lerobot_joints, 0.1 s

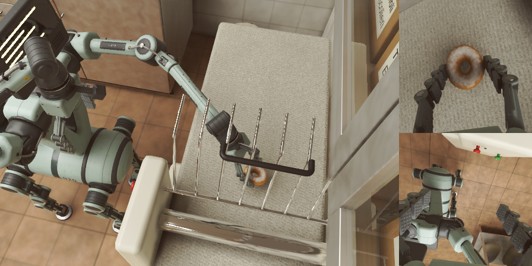R joints -4 147 48 85 152 -115 39, 356 -215 377, 0 0 -100, 0 -100 0, 116. L joints 110 -6 -117 42 -73 57 -147, 801 -93 58, 54 -14 -83, -26 -97 0, 68. Torso joints 284. Camera 727 -576 1090, -11 50 -86, 98 22 0
{"right_j1.pos": -4.5, "right_j2.pos": 146.7, "right_j3.pos": 47.5, "right_j4.pos": 84.7, "right_j5.pos": 151.8, "right_j6.pos": -115.2, "right_j7.pos": 38.6, "right_grip.pos": 100, "left_j1.pos": 109.8, "left_j2.pos": -6.3, "left_j3.pos": -117.3, "left_j4.pos": 42.1, "left_j5.pos": -73.0, "left_j6.pos": 57.1, "left_j7.pos": -146.6, "left_grip.pos": 58, "t1.pos": 284.4}

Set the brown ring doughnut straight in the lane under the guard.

{"right_j1.pos": -4.5, "right_j2.pos": 146.8, "right_j3.pos": 47.5, "right_j4.pos": 84.7, "right_j5.pos": 151.8, "right_j6.pos": -115.1, "right_j7.pos": 38.6, "right_grip.pos": 100, "left_j1.pos": 107.9, "left_j2.pos": -9.9, "left_j3.pos": -117.5, "left_j4.pos": 39.0, "left_j5.pos": -73.8, "left_j6.pos": 56.6, "left_j7.pos": -145.4, "left_grip.pos": 58, "t1.pos": 284.4}
